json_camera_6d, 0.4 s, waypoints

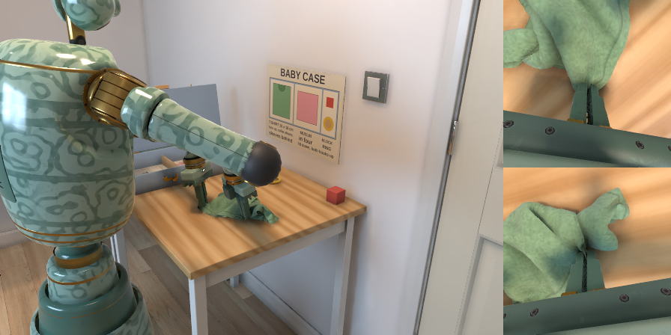R -19 135 1220, 19 84 50, 57 32 -75, 3. L -154 110 1292, 16 94 29, -40 33 -86, 4. Base. Camera 592, 0 -93 -36
{"right": {"position": [-0.019, 0.135, 1.220], "rotation": [0.797, -0.431, 0.424, 0.575, 0.323, -0.752], "gripper": 0.003}, "left": {"position": [-0.154, 0.110, 1.292], "rotation": [0.903, -0.021, -0.429, -0.398, 0.331, -0.856], "gripper": 0.004}, "base": [0.000, 0.000, 0.000]}

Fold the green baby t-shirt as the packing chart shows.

{"right": {"position": [-0.015, 0.106, 1.206], "rotation": [0.803, -0.399, 0.443, 0.583, 0.368, -0.725], "gripper": 0.000}, "left": {"position": [-0.150, 0.076, 1.294], "rotation": [0.864, 0.002, -0.504, -0.478, 0.321, -0.818], "gripper": 0.000}, "base": [0.000, 0.000, 0.000]}
